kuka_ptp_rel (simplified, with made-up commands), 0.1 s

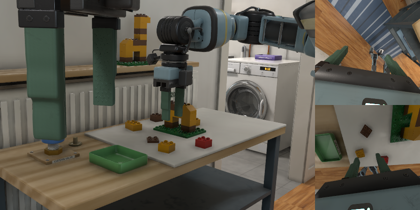R joints 134 62 -103 116 -85 87 -101, 461 -305 897, 0 0 -100, -43 -90 0, 48. L joints -5 127 49 107 120 -87 42, 464 317 1042, 0 0 -100, 0 -100 0, 110. Torso joints 354. Base. Camera 354 602 1103, 16 -97 -20, -99 -16 3

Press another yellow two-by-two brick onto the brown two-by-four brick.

R: PTP_REL {A1 -0.26, A2 -1.82, A3 -1.65, A4 -0.27, A5 -0.75, A6 -1.78, A7 1.00}
L: PTP_REL {A1 -0.05, A2 -0.01, A3 -0.02, A4 0.00, A5 -0.03, A6 0.04, A7 -0.02}
